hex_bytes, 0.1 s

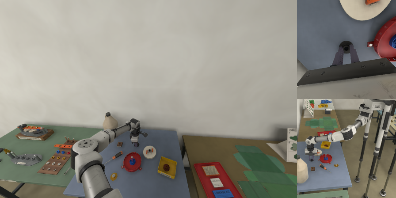R -101 734 539, 0 100 0, -6 0 -100, 20. Base. Camera 749, 0 49 87, 100 0 0

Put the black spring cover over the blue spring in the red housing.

80080078D800800800FFF800800800
